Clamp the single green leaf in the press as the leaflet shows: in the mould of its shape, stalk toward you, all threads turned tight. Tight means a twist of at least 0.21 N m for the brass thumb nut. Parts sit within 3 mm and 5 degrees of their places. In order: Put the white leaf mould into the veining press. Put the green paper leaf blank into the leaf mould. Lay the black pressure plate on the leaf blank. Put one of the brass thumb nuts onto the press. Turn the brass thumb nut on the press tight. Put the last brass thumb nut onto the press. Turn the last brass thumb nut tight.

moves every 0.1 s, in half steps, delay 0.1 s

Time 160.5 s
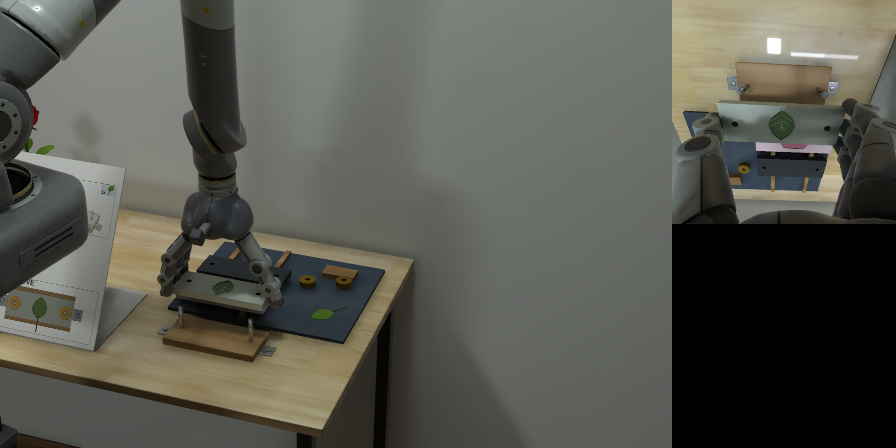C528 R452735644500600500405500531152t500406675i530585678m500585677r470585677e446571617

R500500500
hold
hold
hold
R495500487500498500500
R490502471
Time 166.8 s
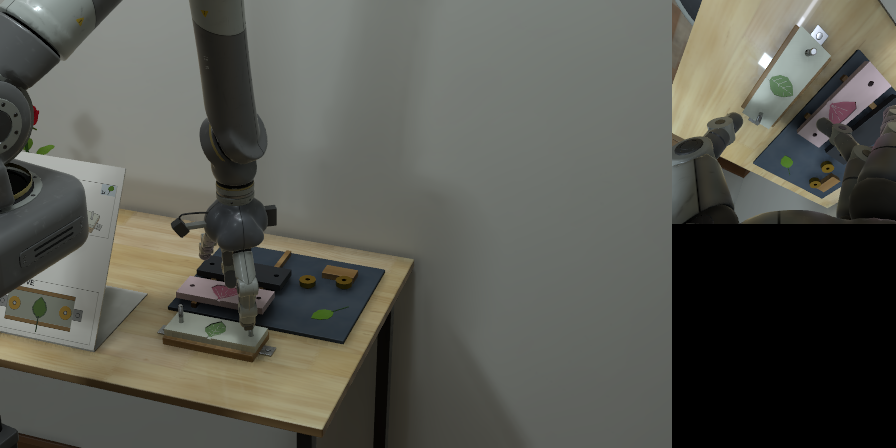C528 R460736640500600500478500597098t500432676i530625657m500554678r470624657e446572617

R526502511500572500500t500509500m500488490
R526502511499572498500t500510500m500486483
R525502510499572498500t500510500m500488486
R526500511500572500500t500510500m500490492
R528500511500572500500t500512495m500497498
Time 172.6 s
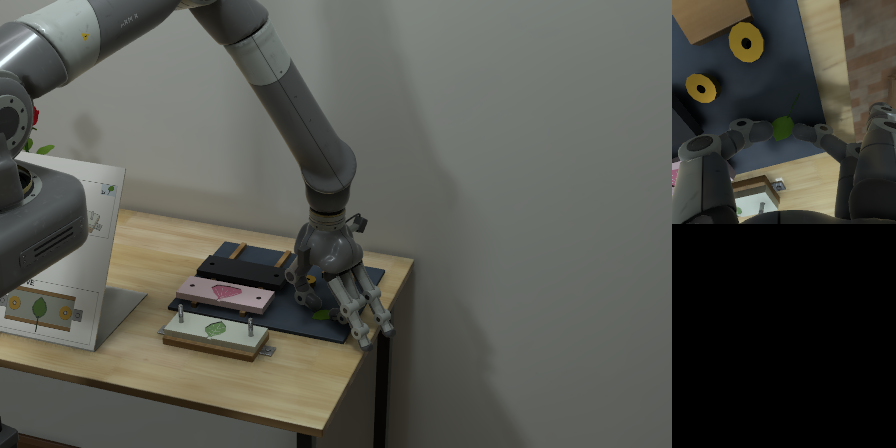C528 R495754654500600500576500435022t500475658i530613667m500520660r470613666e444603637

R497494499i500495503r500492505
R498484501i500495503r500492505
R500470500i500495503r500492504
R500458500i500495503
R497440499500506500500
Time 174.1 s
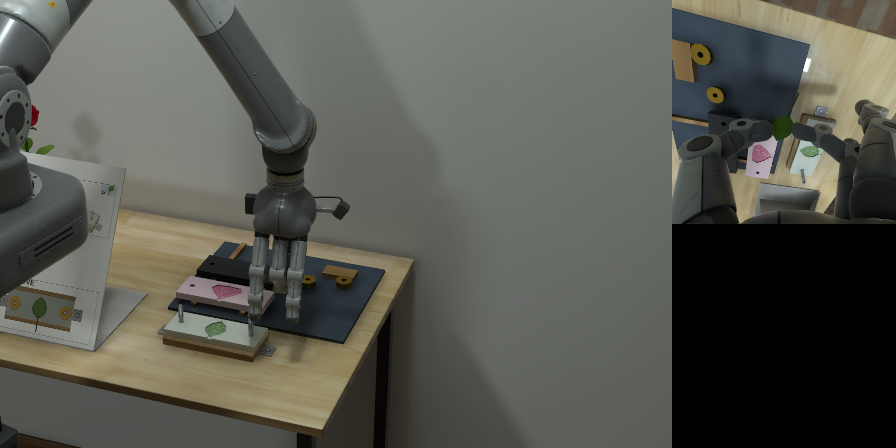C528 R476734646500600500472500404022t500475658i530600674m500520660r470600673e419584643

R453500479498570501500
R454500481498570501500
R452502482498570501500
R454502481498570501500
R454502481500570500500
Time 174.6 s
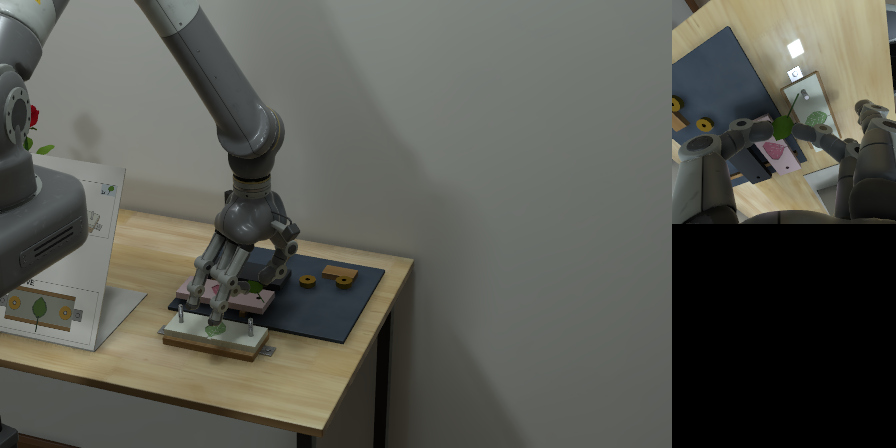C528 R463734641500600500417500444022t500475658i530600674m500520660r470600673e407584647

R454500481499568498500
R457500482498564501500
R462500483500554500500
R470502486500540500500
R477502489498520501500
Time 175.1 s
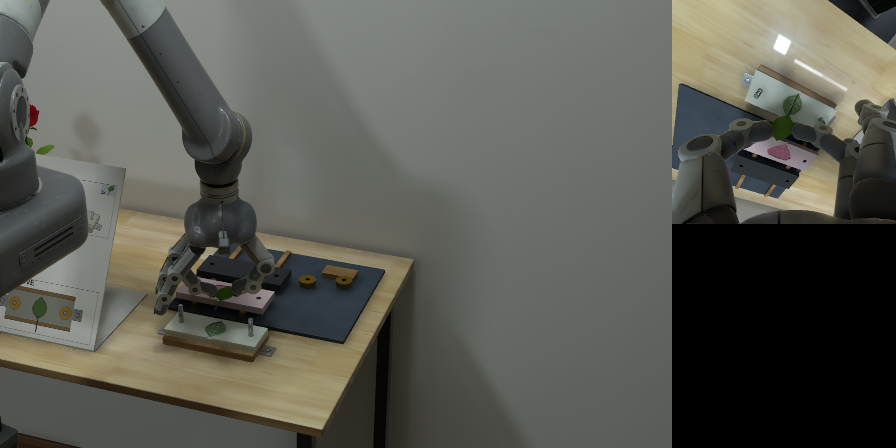C528 R452734636500600500400500497022t500475658i530600674m500520660r470600673e397584648

R480500492
R489502496
R497504499
hold
R500502500
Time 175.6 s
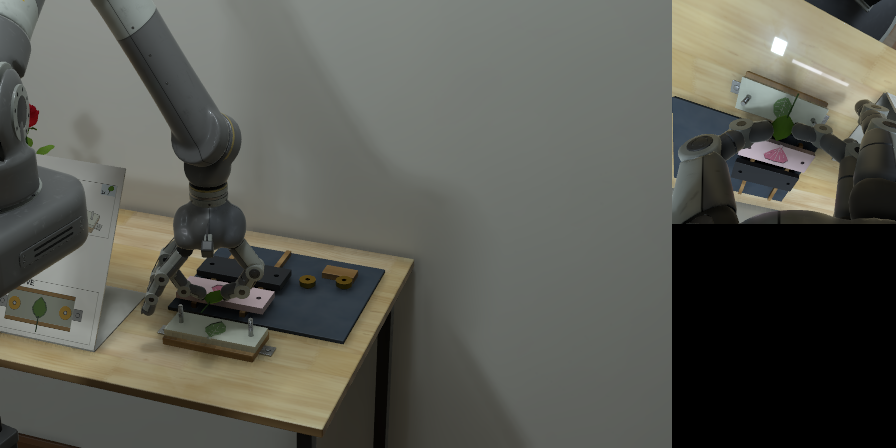C528 R450735635500600499400500499022t500475658i530600674m500520660r470600673e395584648

hold
hold
hold
R502508499
R501518497
R500532496
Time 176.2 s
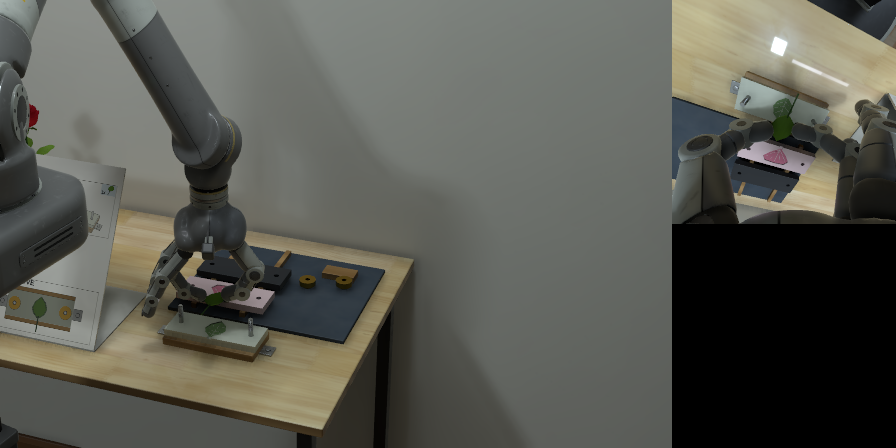C528 R450737635500600499400500498022t500475658i530600674m500520660r470600673e396586649

R500540496502500499500
R501540497
R502536499
R500528500
R500520500t500502500m500496498
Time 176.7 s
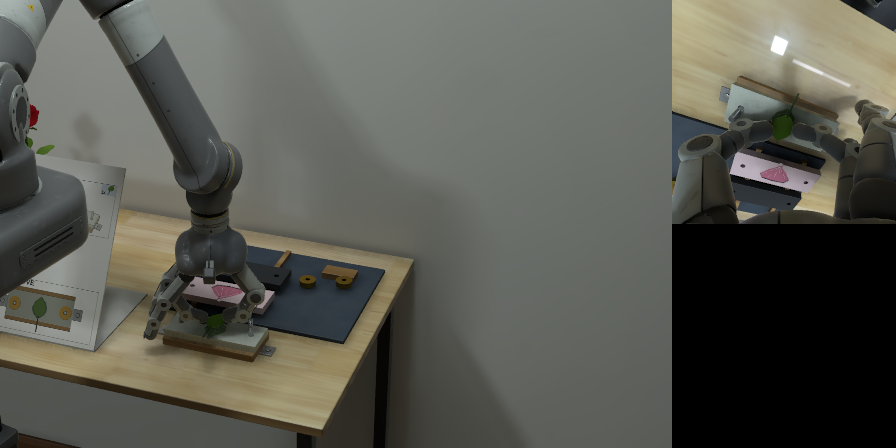C528 R450747634500600500400500498022t500475658i530600674m500520660r470600673e399595652

R500512500t500501500m500499499e494516505
R499510498t500499500m500501500e496514505
Rt500498499m500503500
R502502499t500497499m500503500
Rt500497500
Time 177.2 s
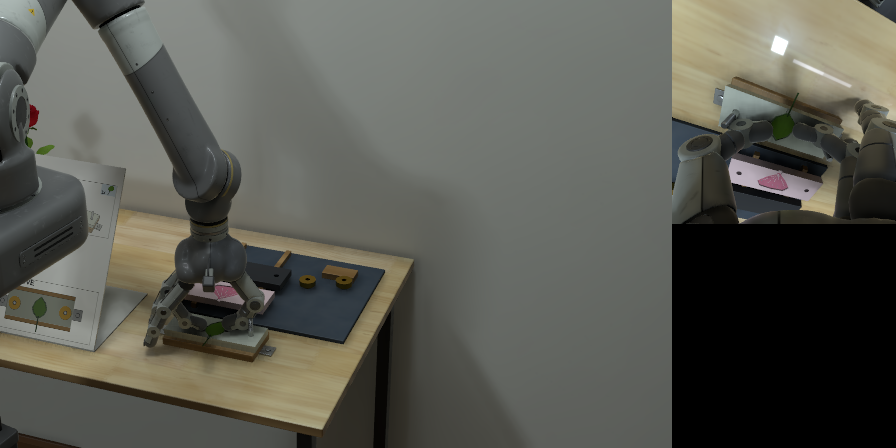C528 R450750634500600500400500498025t500474657i530600674m500522660r470600673e399598653

hold
Rt500497501
R502492499m500501501
R502482499
R499466498m500501500
R499452498
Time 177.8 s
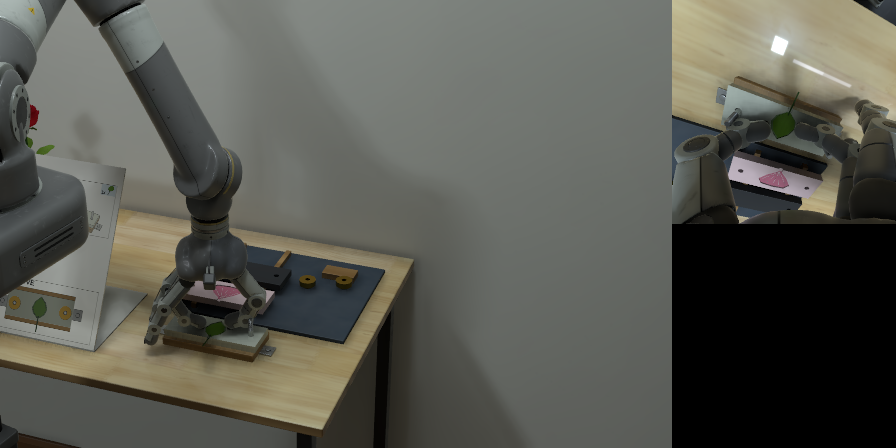C528 R450748634500600500400500498029t500471658i530600674m500523661r470600673e399596653

R500446500t500501500i500504498m500501500r500505498
R500448500t500502500i500514492m500501500r500513493
R498462501i500518489r500515491
R498476501t500502500i500516489r500516489
R500490500i500511491r500512491
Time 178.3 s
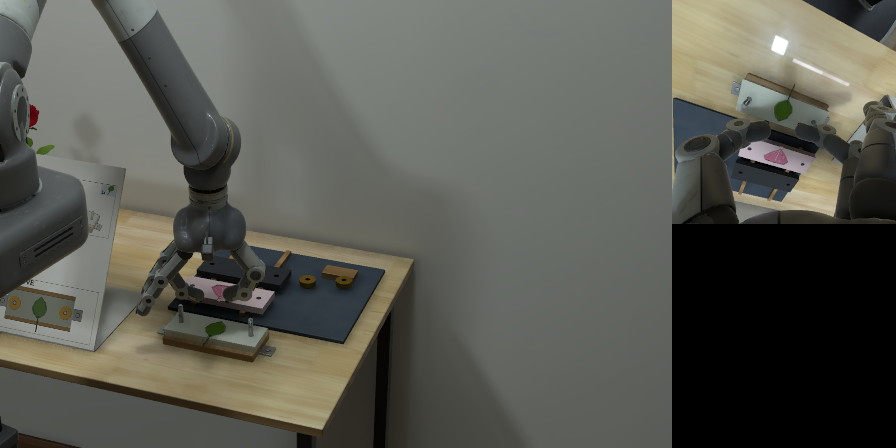C528 R450735634500600500400500498029t500472658i530612667m500524660r470611668e396584648

Rr500509493
Ri500505496r500505496
R500500500
Ri500503497m500501500
Rt500488507m500512506r500499500
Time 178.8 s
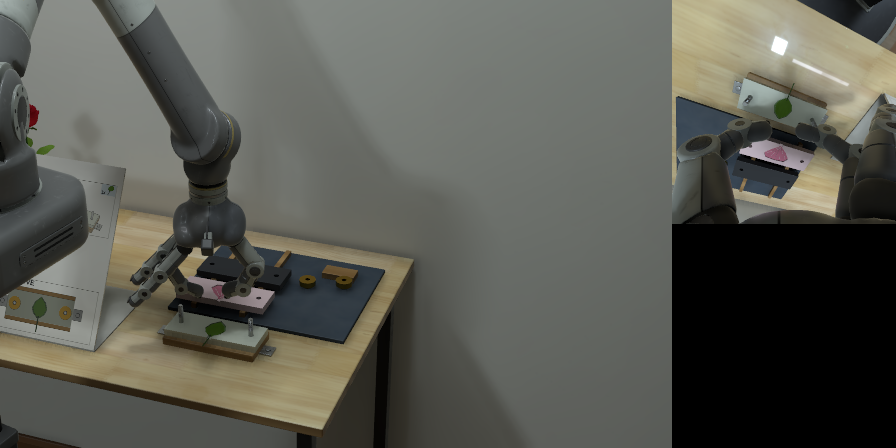C528 R450733634500600500400500498028t500473658i530621661m500524660r470624657e395583648

Rt500458515i500503497m500542515r500500499
Rt500428507i500504496m500574507r500497501
Rt500423493i500498500m500571497r500496502
Rt500444485i500498499m500553485
Ri500498499m500526488
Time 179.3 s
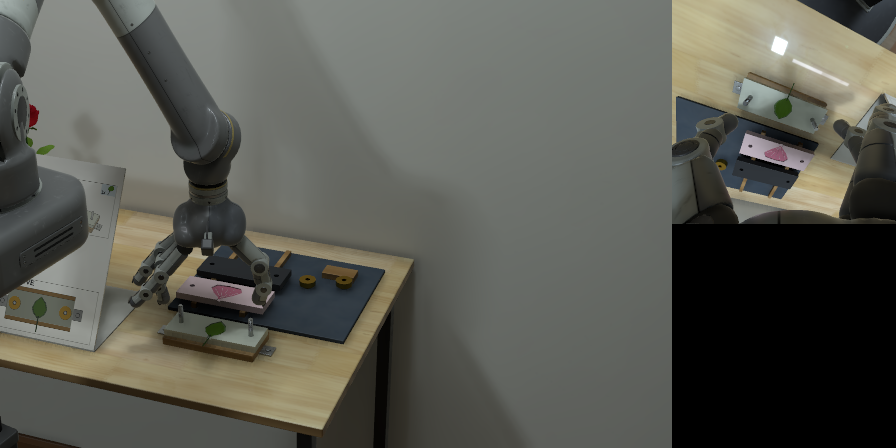C528 R450733634500600500400500498152t500402668i530616665m500600670r470620660e395583648

Ri500501497m500513493
Rt500493495i500504496m500505497
R501500502t500503504i500499499m500495502r500495502
R502500517500504500500t500509509i500489506m500487508r500487508
R506502538500508500500t500511510i500489507m500488508
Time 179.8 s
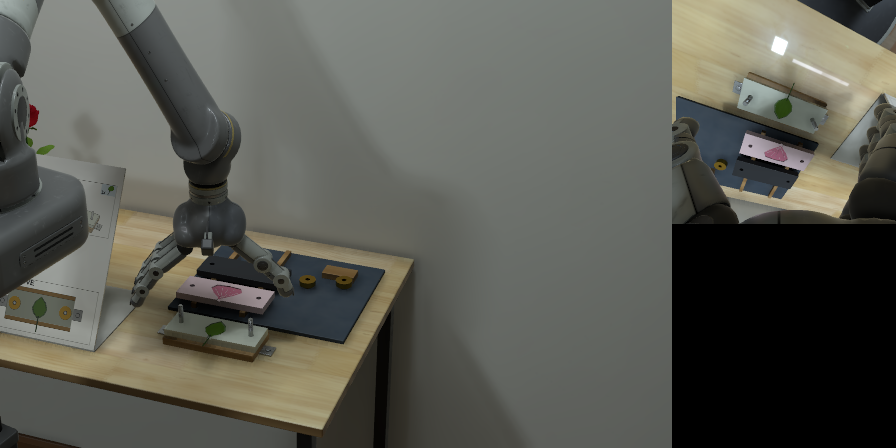C528 R450733635500600500400500499152t500383659i530615662m500615662r470616662e395583648

R510504564500512500500t500515511i500489508m500489508r500489508
R513504583500516500500t500509506i500489508m500494504
R511502575500516500500t500508505i500495504m500494504r500494504
R508502556500512500500i500494503m500495503r500493504
R508504547500510500500m500495503e465542515
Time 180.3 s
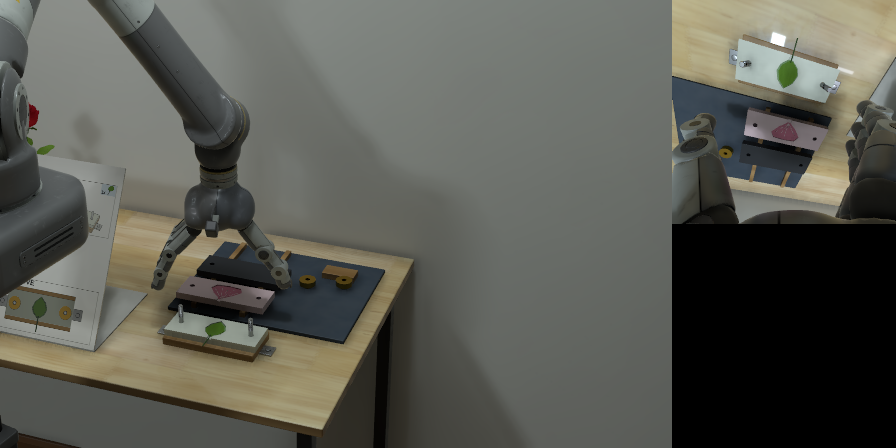C528 R453734653500600500401500512152t500398670i530600673m500601671r470602671e389590651

R508504547500510500500t500502501m500499500r500499501e430580525
R506504542500508500500m500498501r500499501e418602524
R505502536502506499500t500502501i500501500m500501500e431598515
R506504529502506499500t500504502i500501500m500499501r500498501e438596507
R506504526502506499500i500500501e449600501
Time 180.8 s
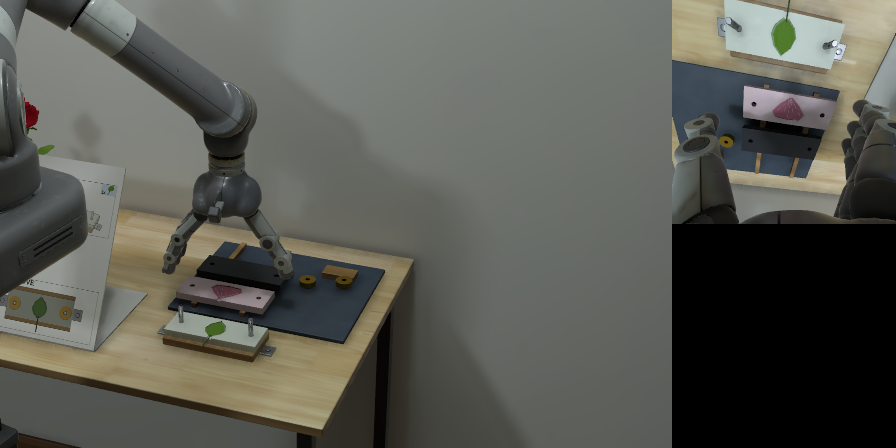C528 R454735663500600499402500520152t500401672i530597673m500598673r470599674e374609655

R505504527502504499500t500499500i500501500m500499500
R505502527502504499500i500499501m500499501
R507502523502506499500i500499500e458650479
R504504525500506500500t500499499e466668468
R499506525e484634468
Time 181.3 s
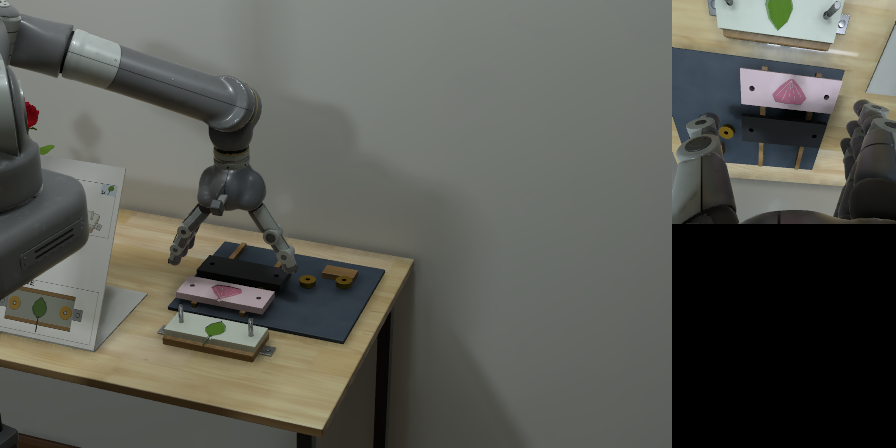C528 R456735670500600499403501525152t500401672i530598674m500598674r470597674e363636654

R498506514503500501500e495564482
Re500516496
R501500497
hold
hold
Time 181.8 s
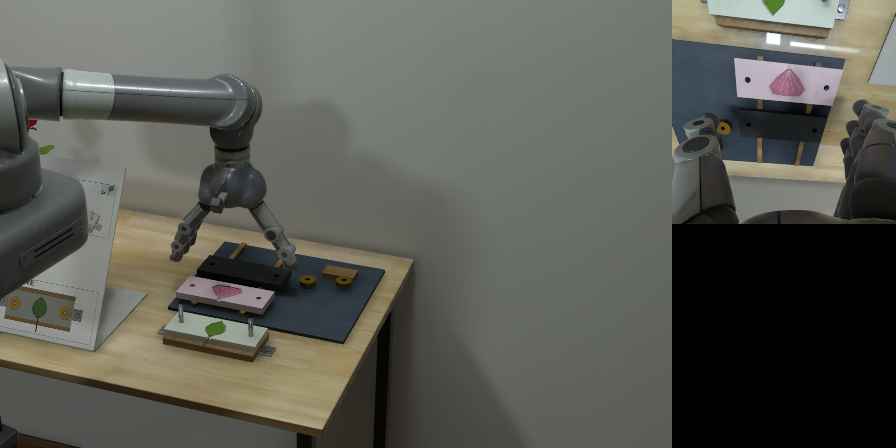C528 R456736673500600500404500526152t500400672i530597674m500597674r470597674e361654650

hold
hold
R500500500500490500500
R501500502500476500500
R502500504500460500500
R503502505500444500500e505488504
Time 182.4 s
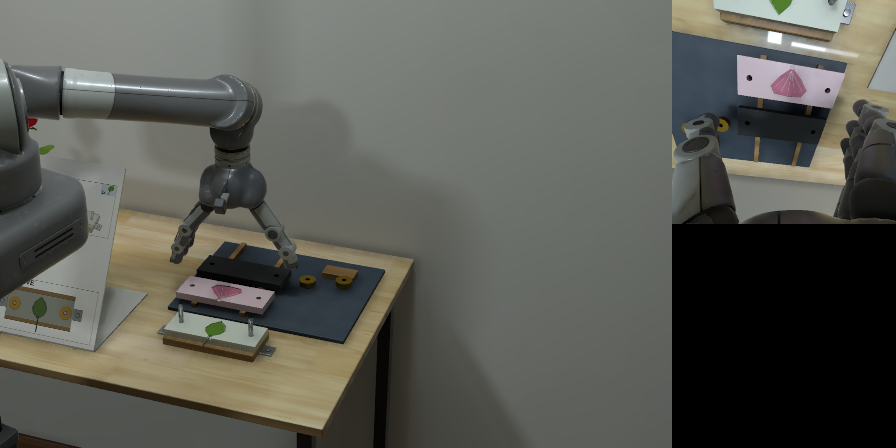C528 R456736674500600500401500514152t500400672i530597674m500597674r470597674e361652650

R504502507500434500500
R503502505500430500500e507486505
R503502505500428500500
R501502506500428500500
R502502508500428500500e507488505
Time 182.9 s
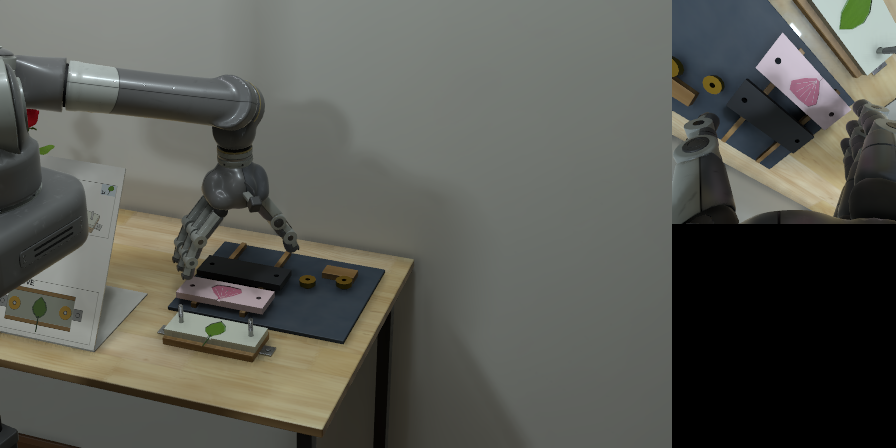C528 R457737675500600500413500450152t500400672i530597674m500597674r470597674e363647652

R502504508500428500500e505488504
R503502505500428500500e507484505
R503500505500428500500
R503502505500428500500
R501504506500428500500e507484505
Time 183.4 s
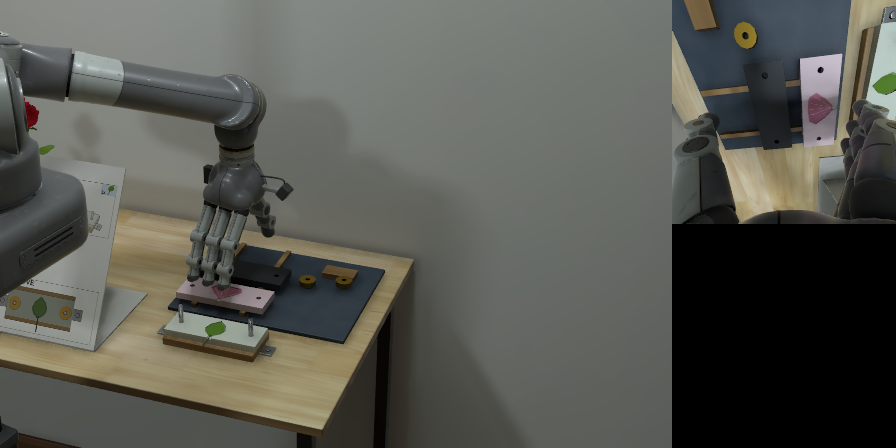C528 R457738677500600499467499406152t500400672i530597674m500597674r470597674e365642654

R502502508500428500500e506490504
R503502505501428502500e509486504
R503502505501428502500
R503502505502428499500
R502502508502428499500e506484504
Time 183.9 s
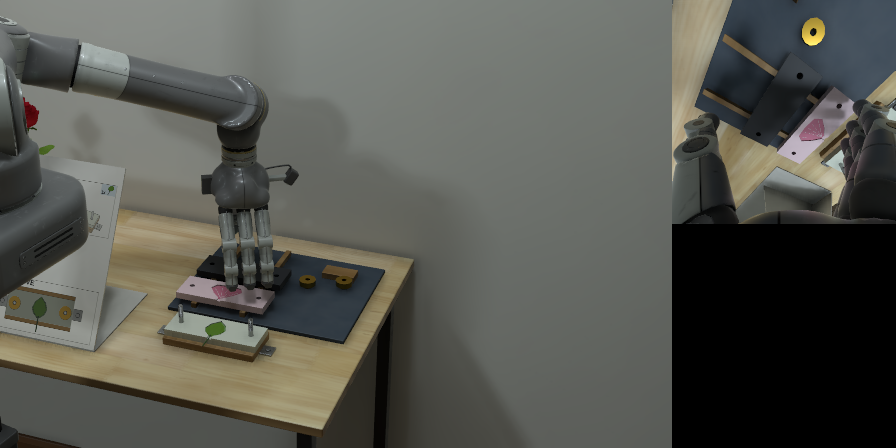C528 R458739679499600499530500404152t500400672i530597674m500597674r470597674e367639655

R501502506500428500500e508490503
R503502505500430500500
R503502505500434500500
R503502505500442500500
R501500506500454500500e505494502
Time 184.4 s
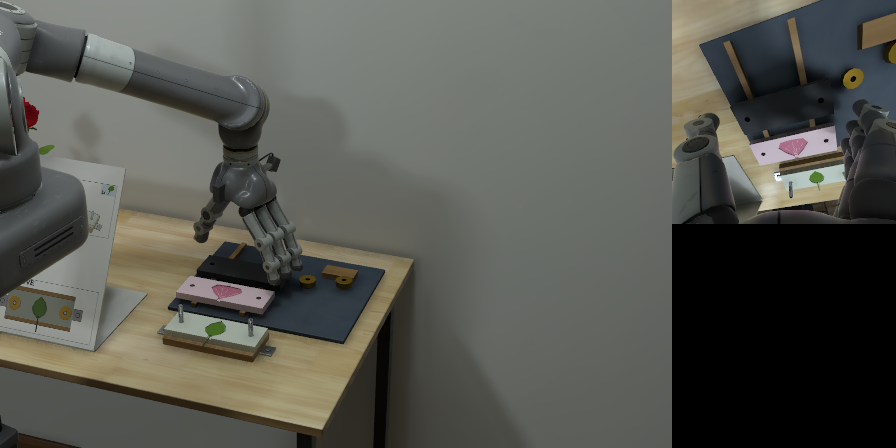C528 R458739680500600500584500445152t500400672i530597674m500597674r470597674e370634656

R500502504500470500500
R500502504500484500500
R501502502500494500500
R502504499
hold
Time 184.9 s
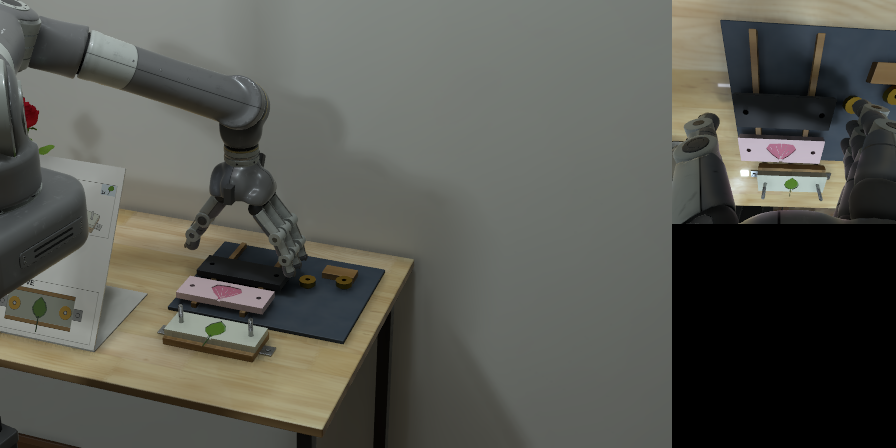C528 R459740682500600499595500469152t500400672i530597674m500597674r470597674e371633656

hold
hold
R499512503499500498500i500501500m500498501
R498524505500500496500t500503502i500499501m500497502r500498501
R498530505t500499500i500501500m500498501r500500501
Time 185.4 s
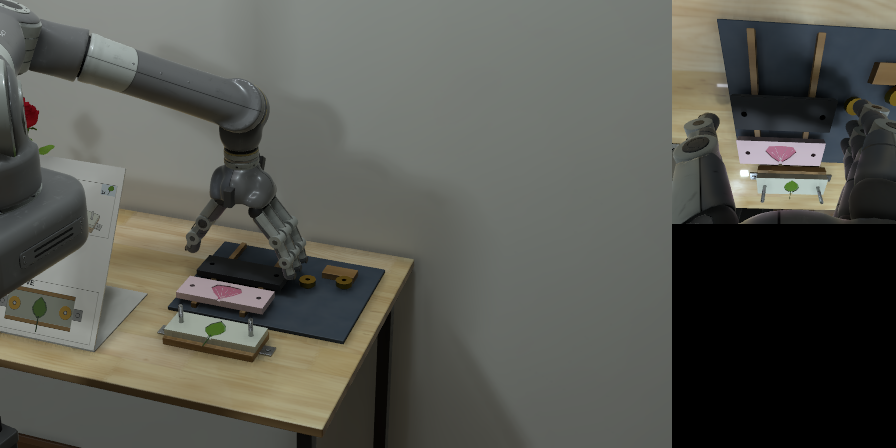C528 R459743682501600499595499469152t500401672i530598674m500596675r470597674e371635656

R499530503499500498500t500503502i500498501m500497501r500498501
R501524502t500502501i500498501m500499500r500499500
R502518499t500502500m500501499r500498500
R500508500m500502499
Rt500499500
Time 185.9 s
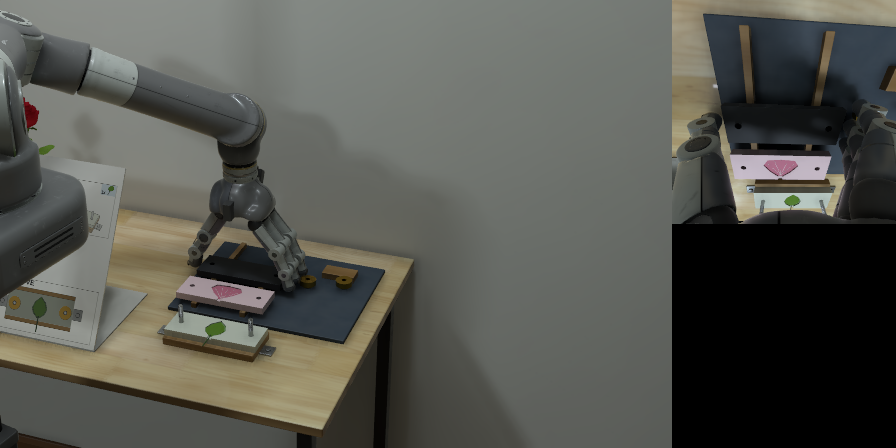C528 R459748683503600499595497469152t500403673i530597675m500594676r470595675e371639655

Rt500499500i500498501
hold
hold
Rt500505503i500495503m500498502r500500501
Rt500512503i500488503m500490503r500492503
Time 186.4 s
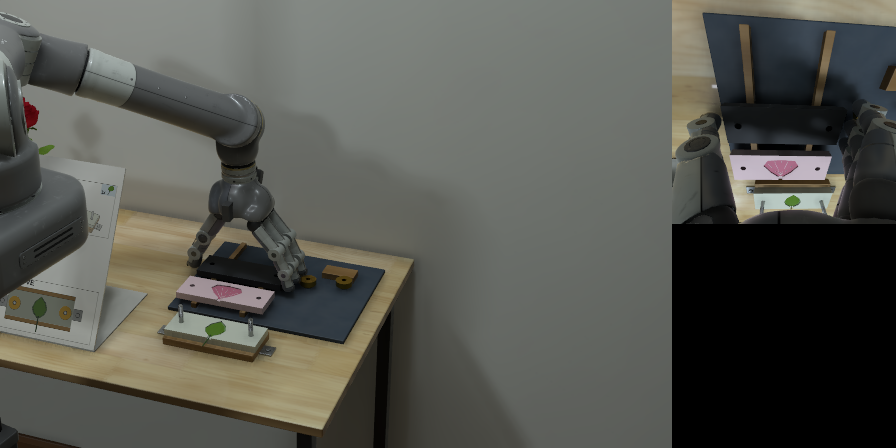C528 R459748683503600499595497469152t500403673i530596675m500595676r470595675e371639655

Ri500487503m500488502r500491503
Rm500491501r500490502
Rt500495499i500497502m500497502r500496502
Rt500506504i500494503m500494504r500493503
Rt500518507i500489504m500489505r500489504
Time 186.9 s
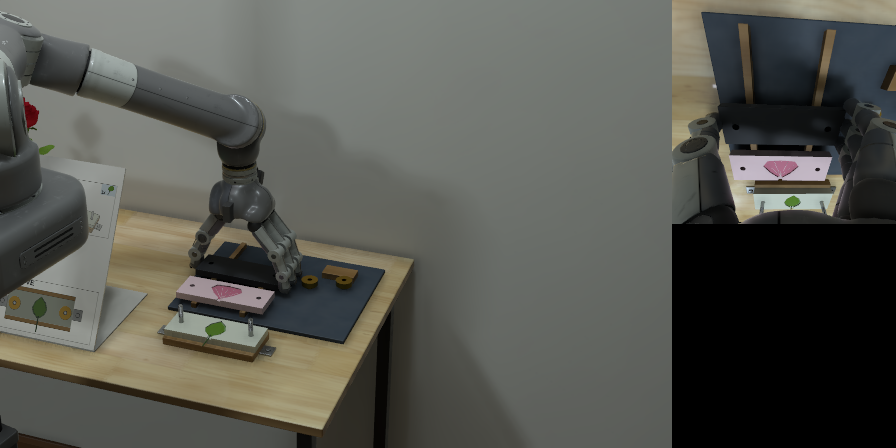C528 R459749683502600499595497469152t500406674i530586678m500588678r470587678e371639655

Rt500523508m500488504
Rt500528509i500485502m500484502r500485502
R500502500t500528509m500483503r500484503
Rm500484503r500485503
Rt500527508i500487503
Rt500526508i500488503m500486503r500487503
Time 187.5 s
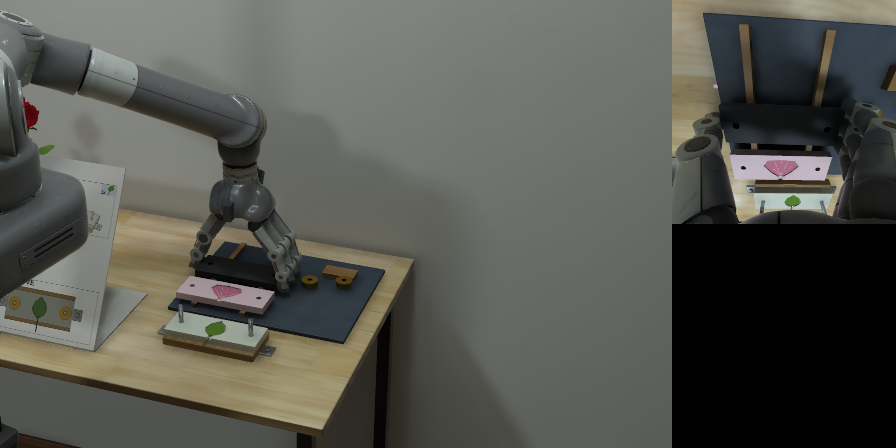C528 R459748683502600499595498469152t500407675i530584678m500586678r470586677e372639656

R500500500t500524508
R500488500
R499472498e488488499
R499446494t500523508i500489503m500488503r500489503e484474499
R497432481
R490446449
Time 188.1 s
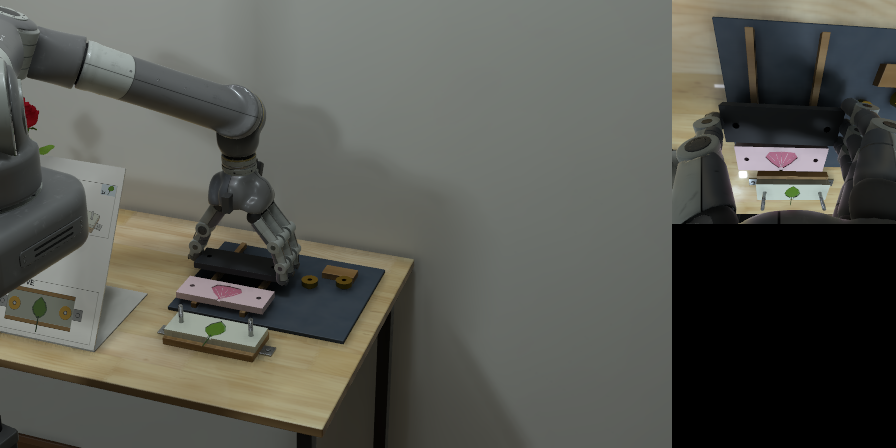C528 R458740682502600499595498469152t500407675i530584678m500586677r470586677e368633656

R485470413t500524508
R482488399501500502500e475476495
R481498395e480484497
R481502395499500503500e485484497
R480500398e492486497
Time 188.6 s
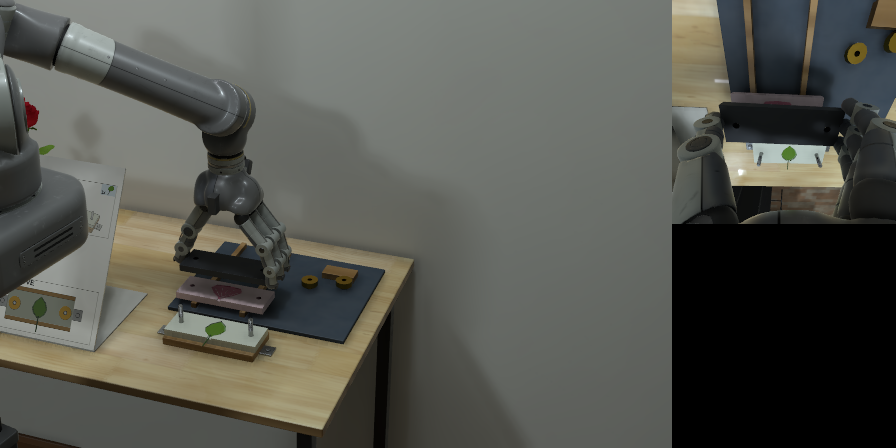C528 R454734657502600500595499469152t500407675i530584678m500586677r470586677e362625654

R480500398e499488498
R482500404e504490500
R485500422499500503500e505498502
R490500440e508500503
R493500459
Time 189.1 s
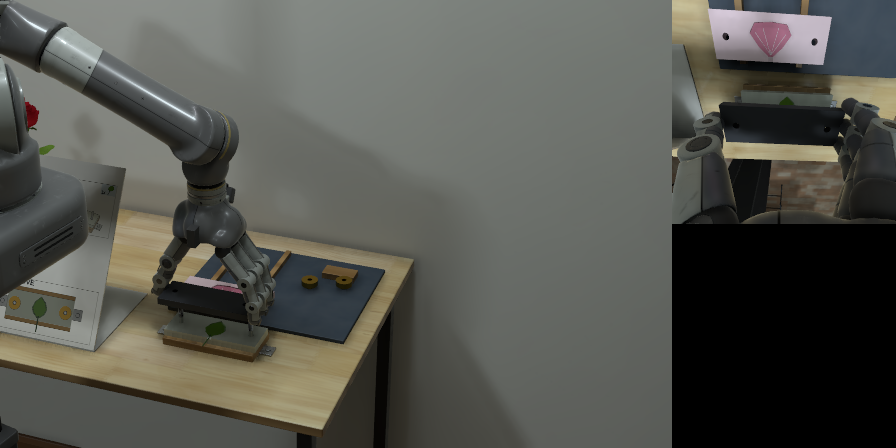C528 R449734634500600501595500469152t500407675i530584678m500586677r470586677e362623654

R494500476498500501500
R499502489
R501502497t500525508m500487504
R500502500
R500502500
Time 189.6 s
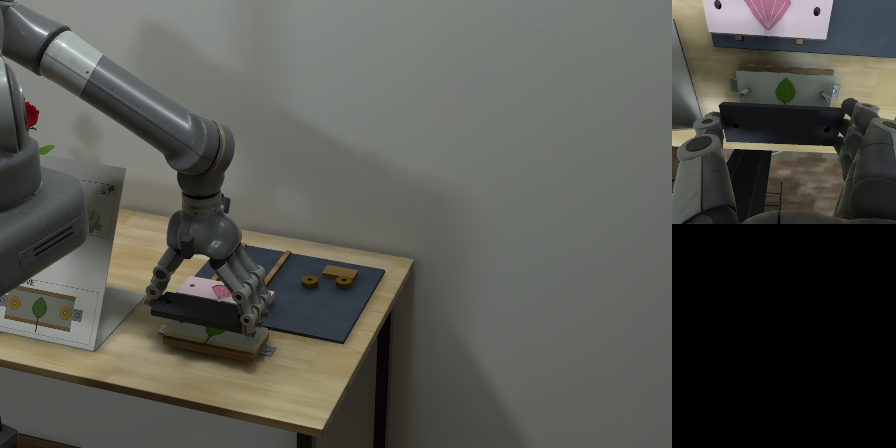C528 R448735628500600500595500469152t500407675i530584678m500586677r470586677e363623654

hold
Rt500526508m500486503
hold
hold
R505500513498500501500t500525508m500486504r500488503
R511502526
